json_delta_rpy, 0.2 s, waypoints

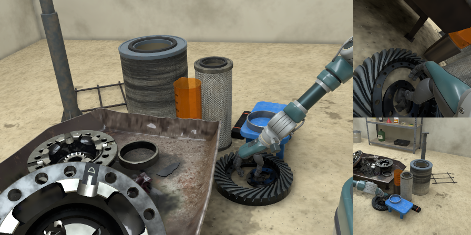R 435 -400 32, -4 0 -100, 100 1 -4, 36, tips 15 22 125, 24 73 126, 6 72 126, -10 40 66, -21 39 59. Camera 380 626 825, 25 -84 -48, -96 -26 -6

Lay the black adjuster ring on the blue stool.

{"arm": {"position": {"x": 0.0, "y": -0.1, "z": -1.8}, "thumb": {"thumb_x": 0.0, "thumb_y": -0.3, "thumb_z": 0.4}, "index": {"index_x": 0.0, "index_y": 0.1, "index_z": 0.0}, "middle": {"middle_x": 0.0, "middle_y": 0.1, "middle_z": 0.0}, "ring": {"ring_x": 0.1, "ring_y": 0.0, "ring_z": -0.4}, "little": {"little_x": -0.5, "little_y": -0.1, "little_z": -0.1}}}
